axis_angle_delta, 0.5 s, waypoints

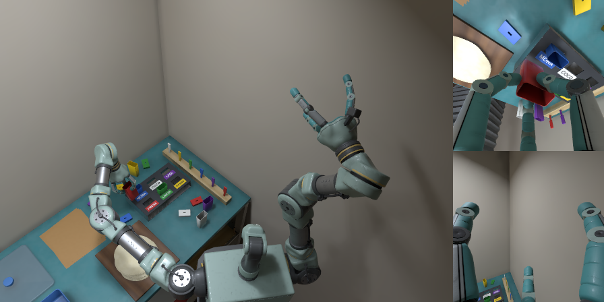R 230 -146 981, 96 21 18, 27 -86 -44, 142, tips 0 -82 147, 71 41 147, -71 41 147. L 552 439 196, -8 -20 -98, 96 26 -13, 27, tips 0 22 147, 17 -10 146, -19 -12 147. Base. Camera -376 213 1533, 63 -15 -76, -15 -99 7

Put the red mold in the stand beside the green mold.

right position: 0.0 0.0 0.0; index: 0.0 0.0 0.0; middle: 0.0 0.0 0.0
left position: 0.1 -5.3 -3.8; rotation: -0.69 0.06 -0.72 8.6; gripper: 1.2; thumb: 0.0 -0.9 -0.4; index: -0.9 0.5 -0.4; middle: 1.1 0.9 -0.5
base: 0.0 0.0 0.0
